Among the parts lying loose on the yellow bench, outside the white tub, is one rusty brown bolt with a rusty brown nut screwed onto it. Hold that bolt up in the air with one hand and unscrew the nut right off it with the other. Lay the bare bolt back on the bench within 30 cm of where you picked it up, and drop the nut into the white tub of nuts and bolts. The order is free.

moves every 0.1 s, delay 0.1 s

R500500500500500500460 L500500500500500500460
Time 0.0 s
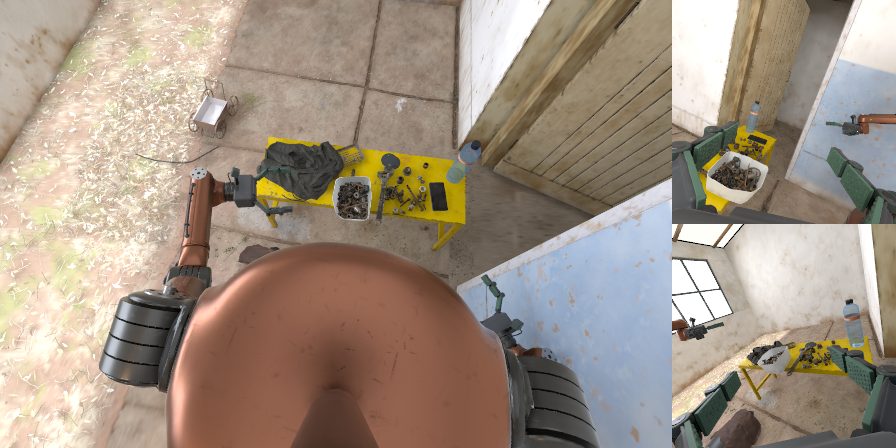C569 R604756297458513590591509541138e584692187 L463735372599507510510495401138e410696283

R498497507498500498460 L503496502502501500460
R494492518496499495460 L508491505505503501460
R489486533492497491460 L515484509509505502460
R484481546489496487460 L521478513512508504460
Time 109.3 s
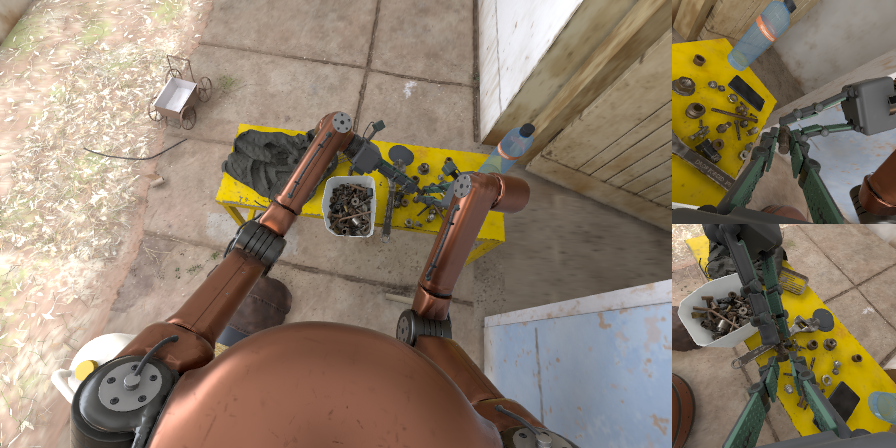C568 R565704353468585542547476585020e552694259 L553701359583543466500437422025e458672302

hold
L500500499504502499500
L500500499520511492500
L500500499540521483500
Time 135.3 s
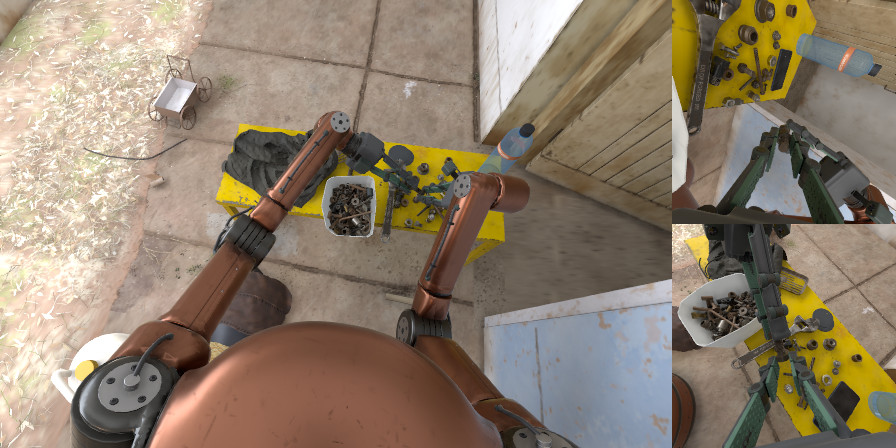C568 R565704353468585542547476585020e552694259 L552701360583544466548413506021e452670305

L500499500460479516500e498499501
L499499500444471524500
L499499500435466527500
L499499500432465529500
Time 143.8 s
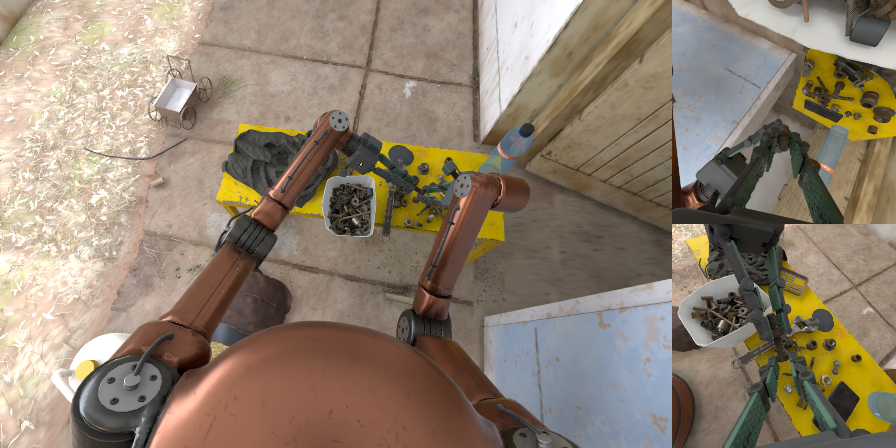C568 R565704353468585542547476585020e552694259 L551701360583543465512548587021e453670305

L500499500432464529500e498503499
L500499500432463529500
L500500500432463529500
L499499500431463529500
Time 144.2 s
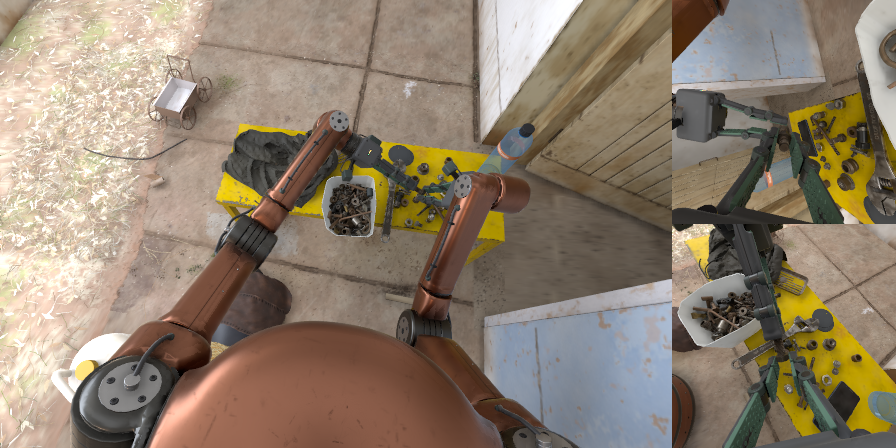C568 R565704353468585542548476585020e552695259 L551700360583543466466589530021e452671304

L499499500431464529500
L499500501431464529500
L500500501431464529500
L500500501432464529500
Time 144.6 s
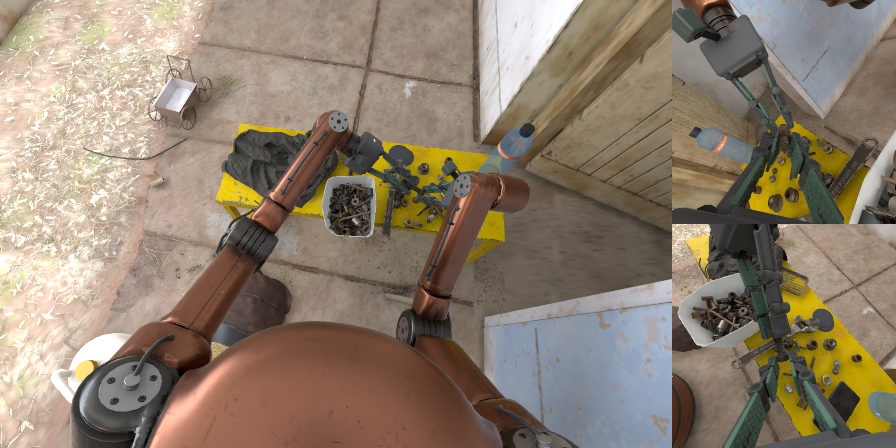C568 R565704353468585542547476585020e552694259 L551700360583543465445567451021e453671304

L500500500432464529500
L500500500432464529500
L500500500431463530500
L500500500431463530500
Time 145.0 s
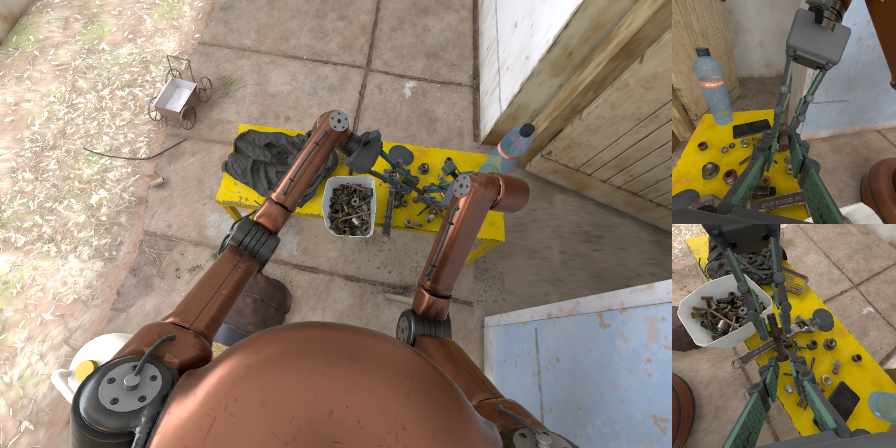C568 R565704353468585542547476585020e552694259 L551700360583543465463498407021e455671303

L499500500435465528500
L499500500452474521500
hold
hold
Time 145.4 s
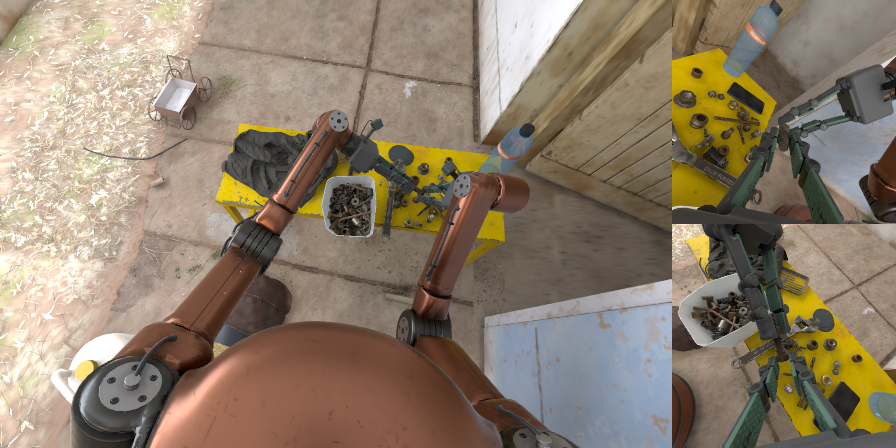C568 R565704353468585541547476585020e552694259 L551700360583543466498440420021e456672302

L500499500496498502500
hold
hold
hold
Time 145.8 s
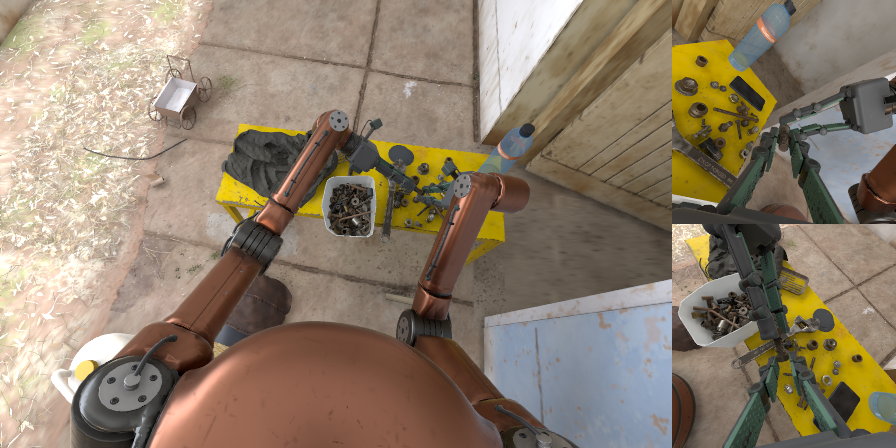C568 R565704353468585542547476585020e552694259 L551700360583543465500437422021e456672302

hold
hold
L500500500500500500510
hold
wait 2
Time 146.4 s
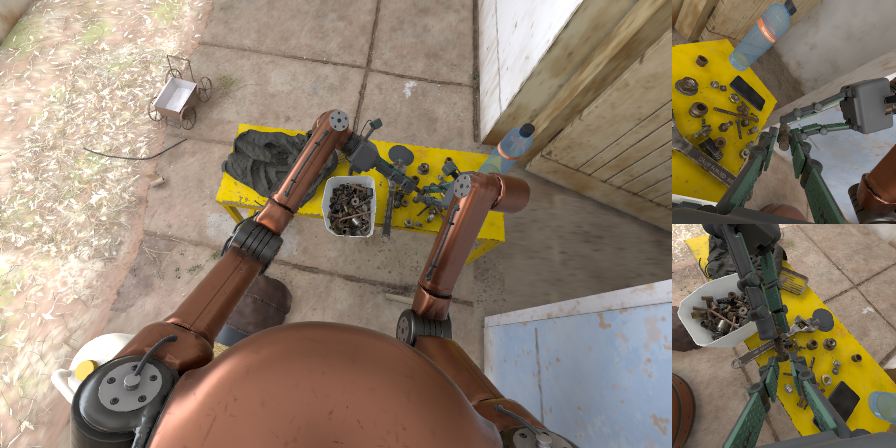C568 R565704353468585542547476585020e552694259 L551700360583543465500437422031e456672303

L500499499511505495500
L500499499531515487500
L500500499550525479500
L500500500562532474500
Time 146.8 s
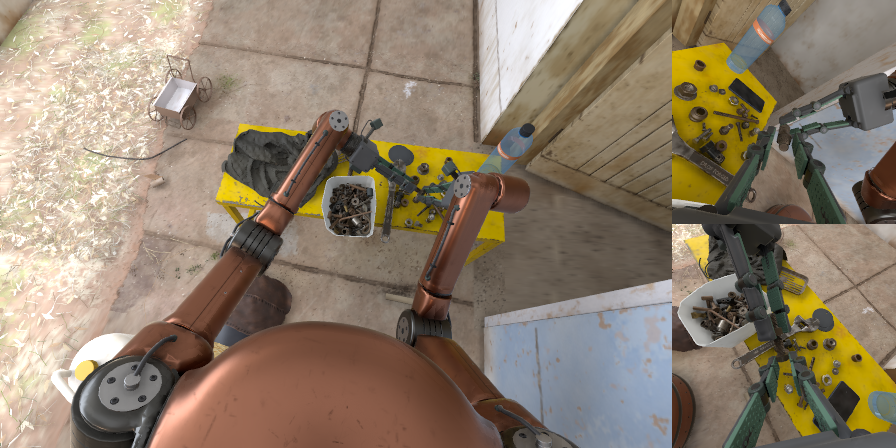C568 R565704353468585542547476585020e552694259 L551700360583543466491450414031e455672302

L500500500566535472500
L500499500568535471500
L499499500568536471500
L499499500569535471500
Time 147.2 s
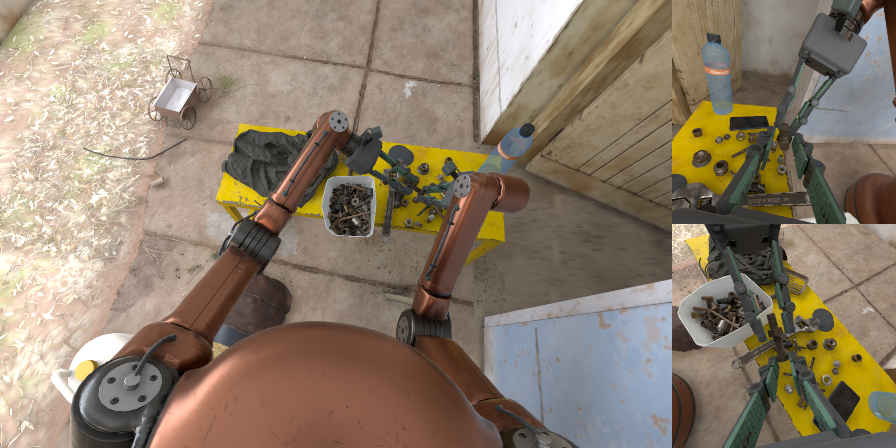C568 R565704353468585542547476585020e552694259 L551700360584543466454522414031e454672303

L499499500569536471500
L500499499569536471500
L500499499569536471500
L500500499569536471500
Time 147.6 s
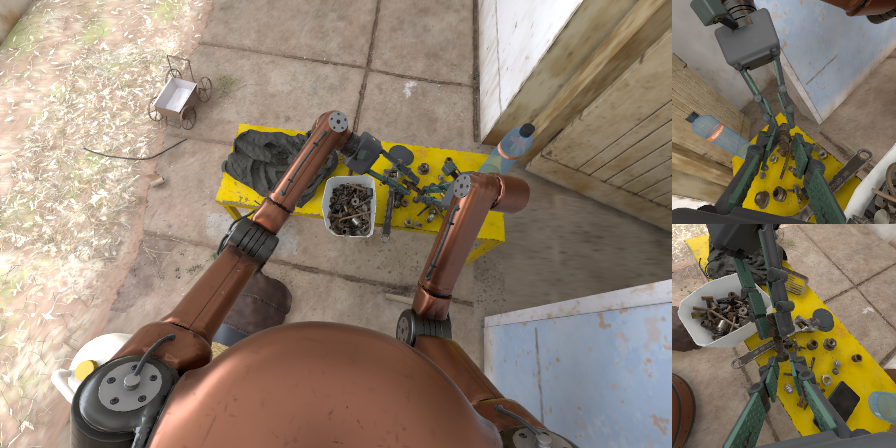C568 R565704353468585542547476585020e552694259 L551700360584543466448581474031e453671303

L500500500569536471500
L500500500569536471500
L500499500568536471500
L500499500568536471500
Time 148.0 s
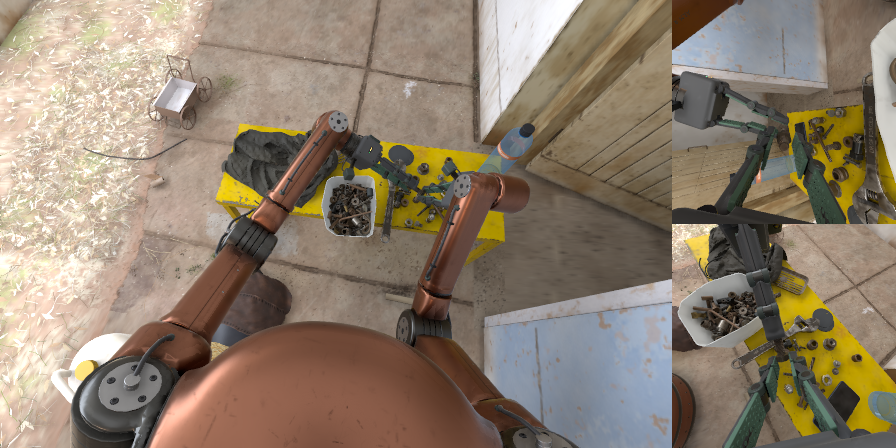C568 R565704353468585542547476585020e552694259 L551700360583543466479582553031e453671304

L500499500568535471500
L500500500569535471500
L500500500569535471500
L499500499569536471500
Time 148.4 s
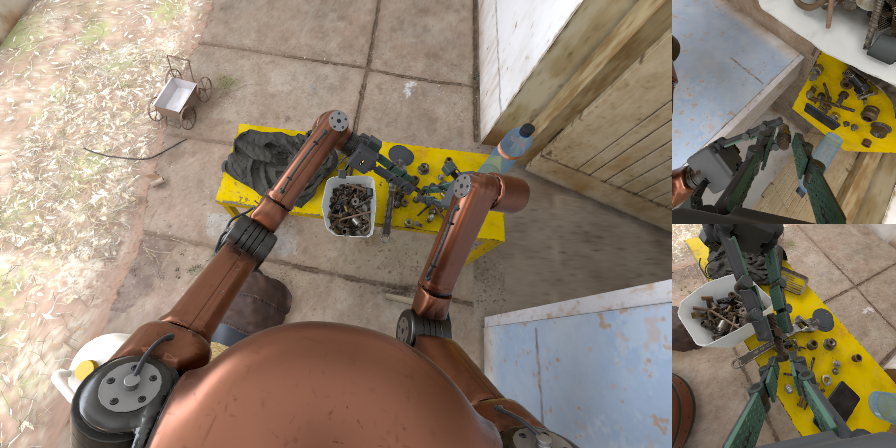C568 R565704353468585542547476585020e552694259 L551700360583543466525525593031e452670304

L500500499569536471500
L500499499569536471500
L500499500569536471500
L500499500569536471500
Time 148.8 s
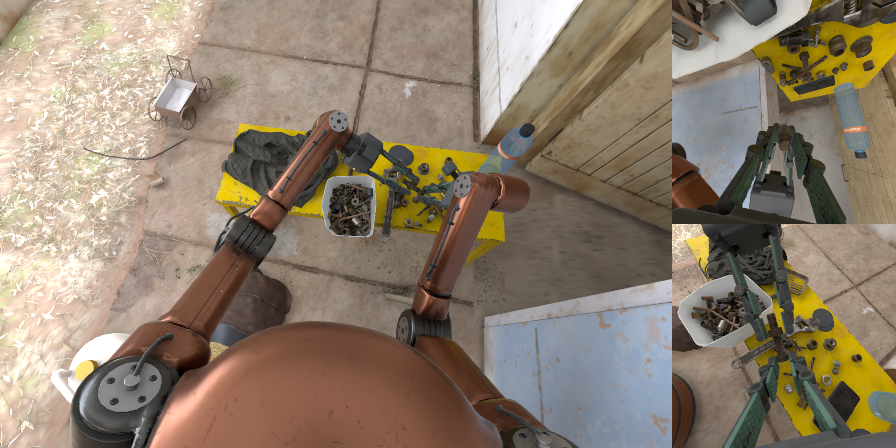C568 R565704353468585542547476585020e552694259 L551700360583543466554450568031e452670305

L500499500558530475500
L500500500539520483500
hold
hold
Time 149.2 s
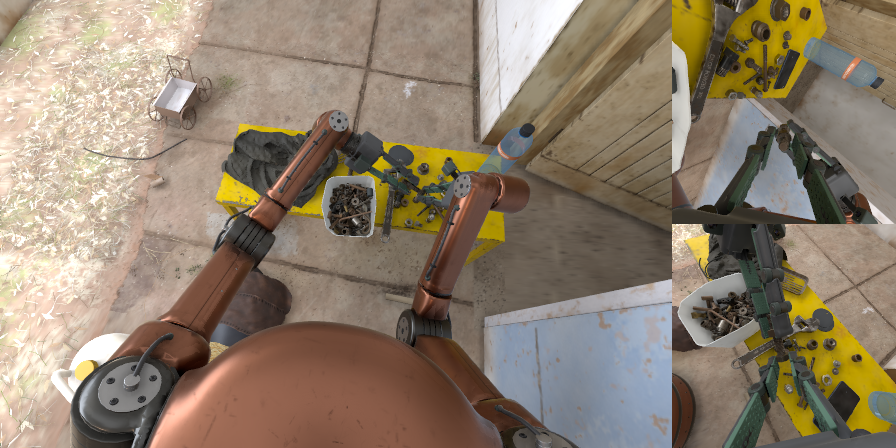C568 R565704353468585542547476585020e552694259 L551700360583543466549413510031e451670305

hold
hold
hold
L500499499500500500486
hold
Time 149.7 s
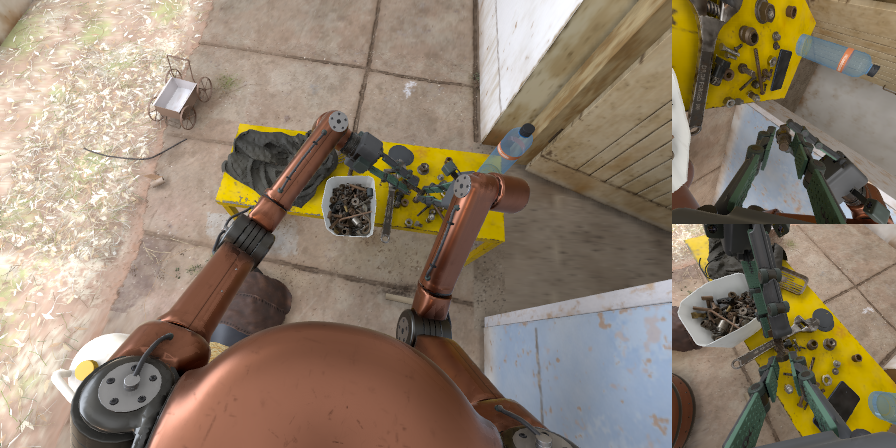C568 R565704353468585542547476585020e552694259 L551700360583543466548412506031e451670305

hold
hold
hold
hold
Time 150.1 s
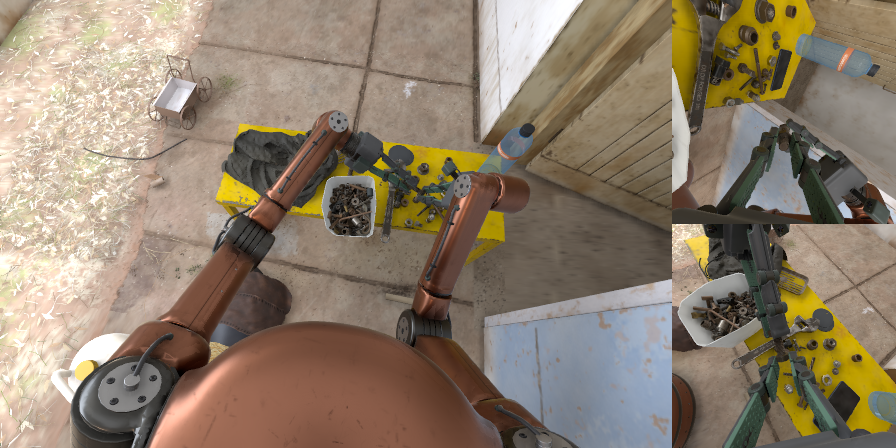C568 R565704353468585542547476585020e552694259 L551700360583543466548412506021e451670305

L500499500489495505500
L500499500470485513500e498497502
L500499500451475521500
L500499500439468526500
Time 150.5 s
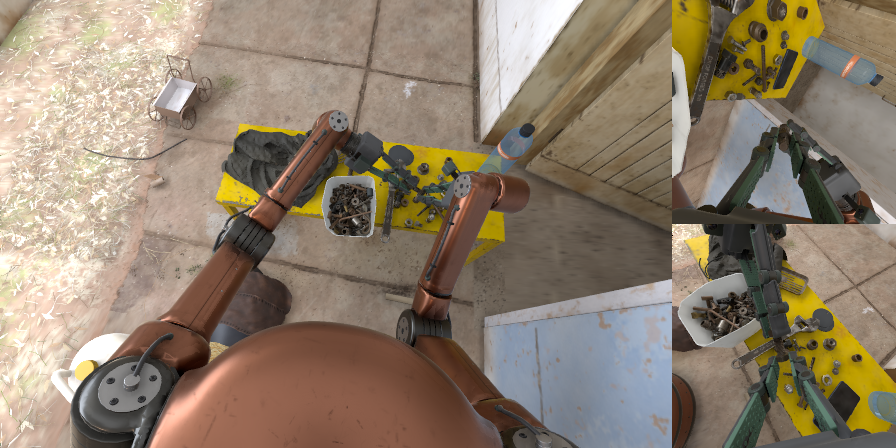C568 R565704353468585542547476585020e552694259 L551700360583543465554421531021e451670305

L500499500434465528500
L500499500432464529500
L500499500431464529500
L500499500431464529500
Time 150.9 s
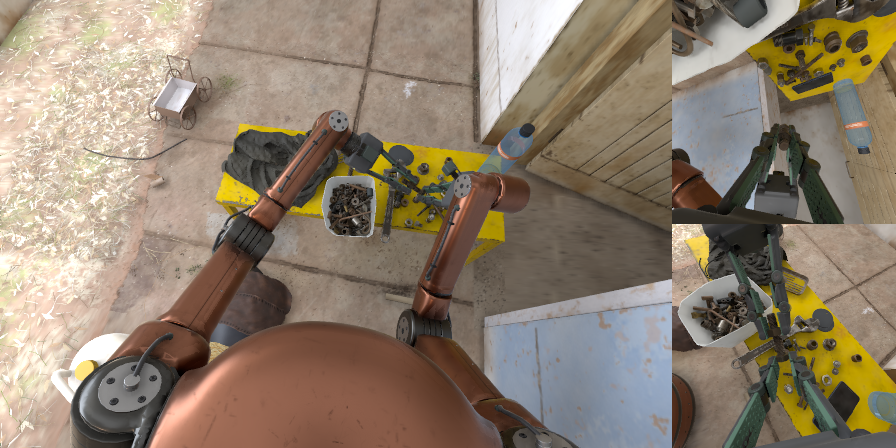C568 R565704353468585542547476585020e552694259 L551700360583543465546481587021e451670305

L500500500431464529500
L500499500431464529500
L500499500432464529500
L500499500432464529500
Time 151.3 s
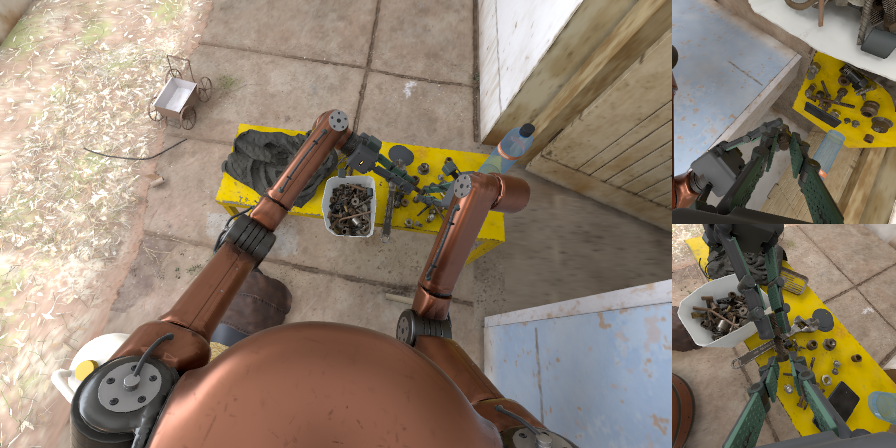C568 R565704353468585542547476585020e552694259 L551700360583543465506556583021e452670305

L500499500432464529500
L500500500431464529500
L500500500431464529500
L499500500431463529500
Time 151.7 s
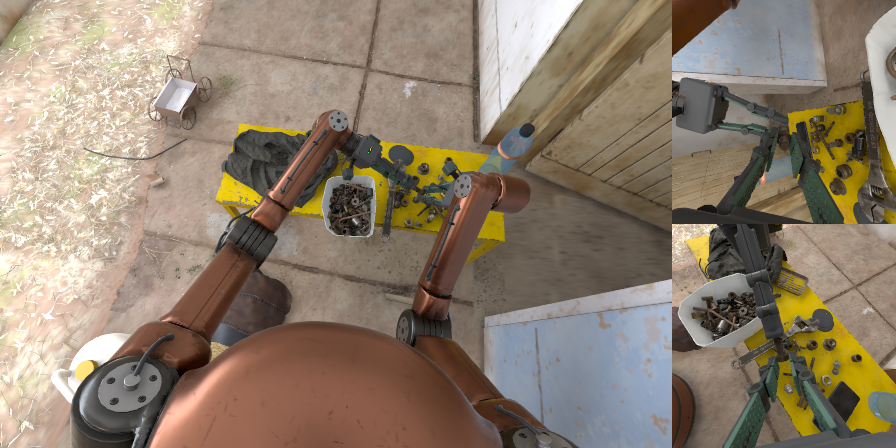C568 R565704353468585542547476585020e552694259 L551700360583543465462590520021e453671304

L499499500432464530500e499501499
L500499500432464530500
L500499500431464529500
L500500500431464529500
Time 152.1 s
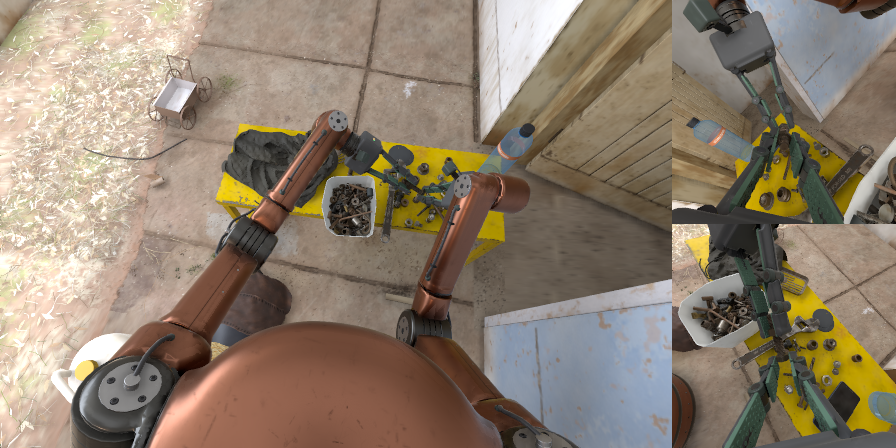C568 R565704353468585542547476585020e552694259 L551700360583543465445561443021e453671304

L500500500431463529500
L500500500432464529500
L500499500432464529500
L500499500432464529500
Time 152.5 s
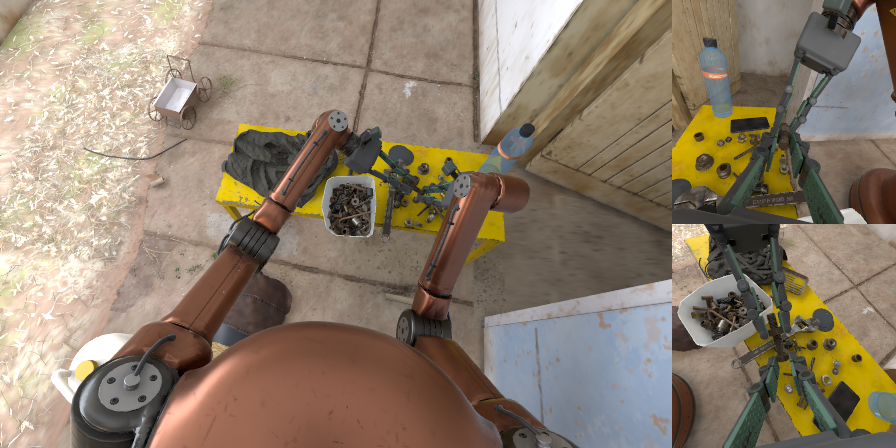C568 R565704353468585542547476585020e552694259 L551700360583543465467488406021e454671303

L500499500442469525500
L500500500461479517500
hold
hold
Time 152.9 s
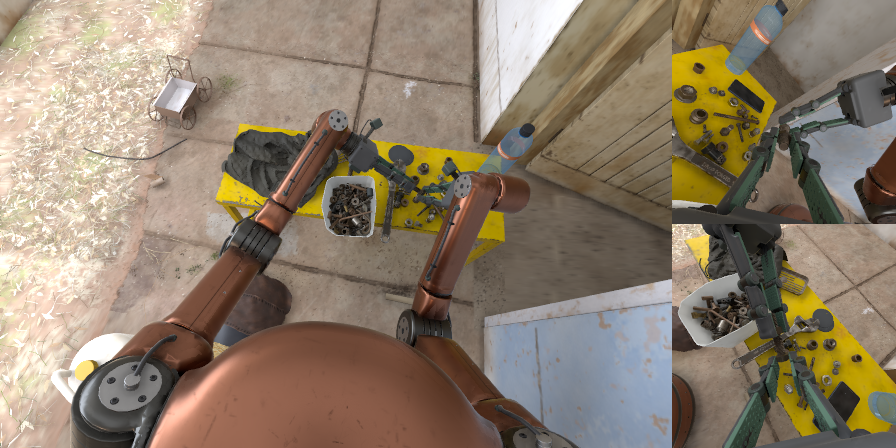C568 R565704353468585542547476585020e552694259 L551700360583543465499439421021e455672303

hold
hold
hold
L500499500500500500510
hold
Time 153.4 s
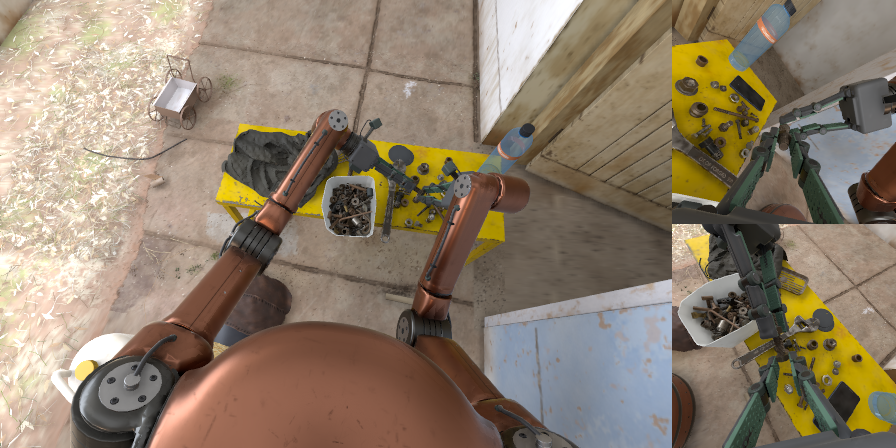C568 R565704353468585542547476585020e552694259 L551700360583543465500437422021e456672303

hold
hold
L500500499511505496500
L500500499531515487500
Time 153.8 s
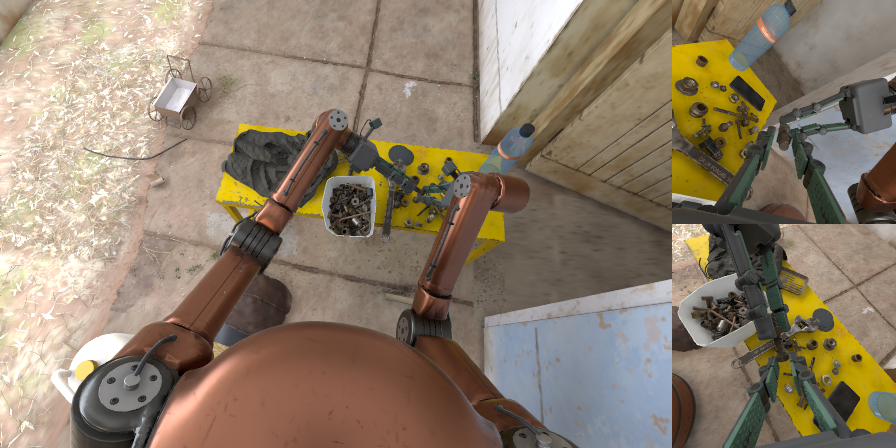C568 R565704353468585542547476585020e552694259 L551700360583543465500437422031e456671303

L500500499550525479500
L500499500562532474500
L500499500566534472500
L500499501568535471500
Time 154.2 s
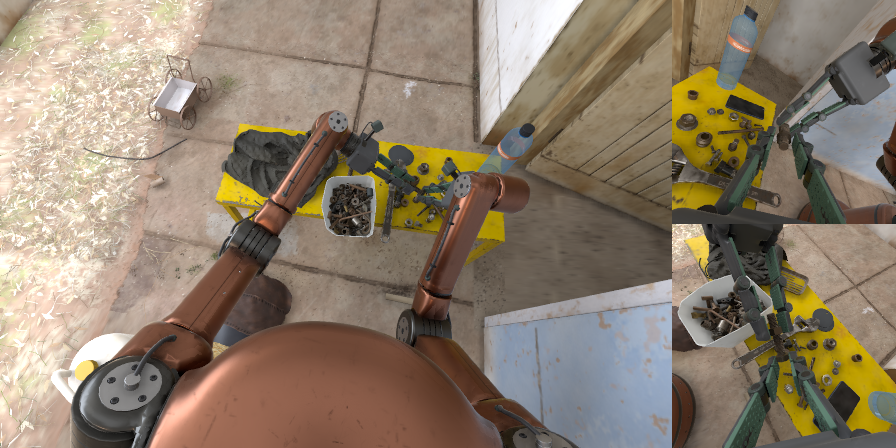C568 R565704353468585542547476585020e552694259 L551700360583543466470483406031e454672303

L499500500569536471500
L499500500569536471500
L500499500569536471500
L500499500569536471500
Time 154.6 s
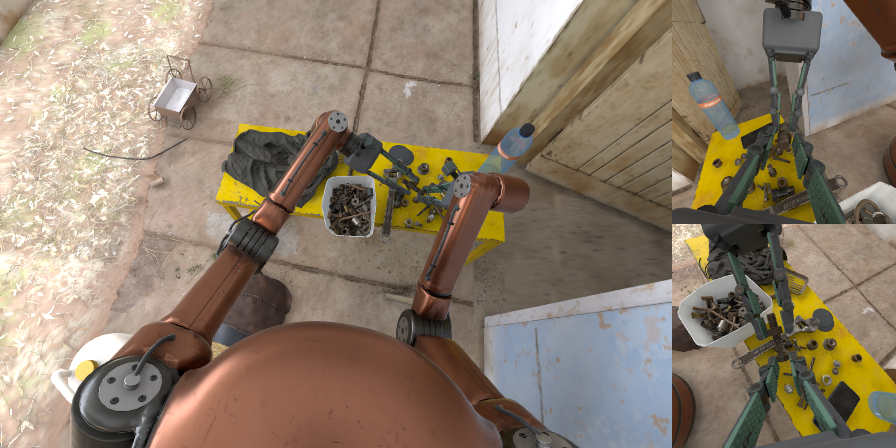C568 R565704353468585542547476585020e552694259 L550700360584543466446557438031e453671303

L500499500569536471500
L500500499569536471500
L500500499569536471500
L500500499568536471500
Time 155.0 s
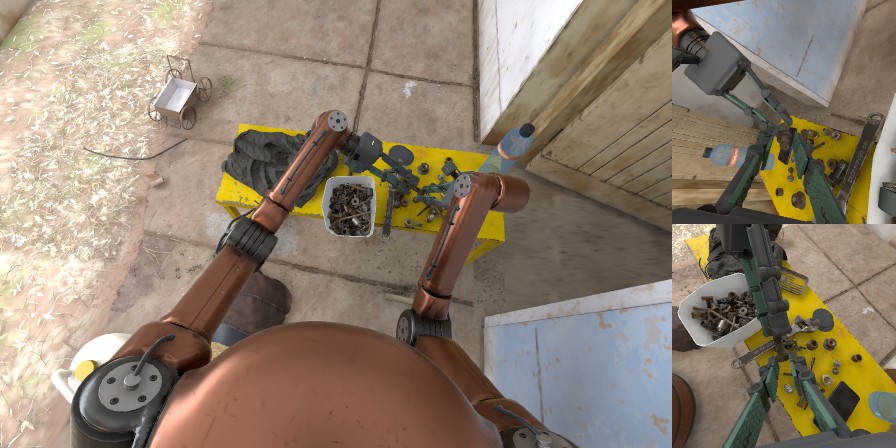C568 R565704353468585542547476585020e552694259 L551700360584543466460590515031e453671304

L500499500568535471500
L499499500568535471500
L499499500569535471500
L499500500569536471500
